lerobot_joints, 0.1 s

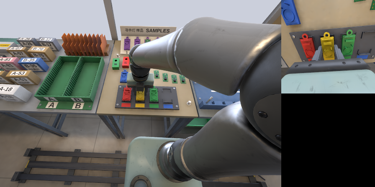R joints 7 -3 38 131 3 52 27, 318 169 29, -1 0 -100, 2 -100 0, 39. Torso joints 315. Camera 2 153 513, 54 3 -84, 5 -100 0
{"j1.pos": 7.4, "j2.pos": -3.3, "j3.pos": 37.5, "j4.pos": 131.0, "j5.pos": 2.8, "j6.pos": 51.9, "j7.pos": 27.3, "grip.pos": 36, "t1.pos": 314.8}

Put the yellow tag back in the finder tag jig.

{"j1.pos": 7.2, "j2.pos": -2.2, "j3.pos": 37.7, "j4.pos": 131.8, "j5.pos": 2.0, "j6.pos": 50.0, "j7.pos": 28.2, "grip.pos": 32, "t1.pos": 314.9}
